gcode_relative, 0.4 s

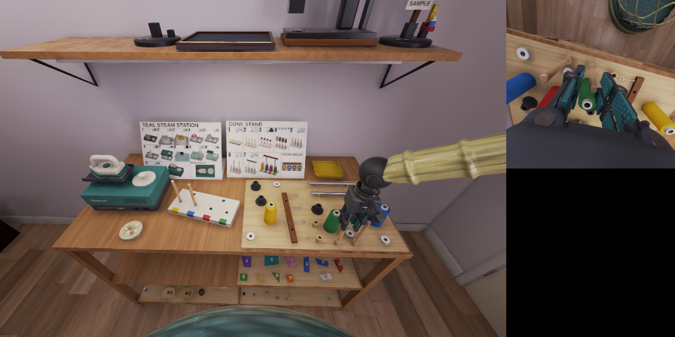R 539 -303 157, -1 0 -100, 0 100 0, 29. Base. Camera 134 4 743, 75 5 -66, 6 -100 0

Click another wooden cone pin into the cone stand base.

G91 G1 X-0.7 Y-0.6 Z-7.7
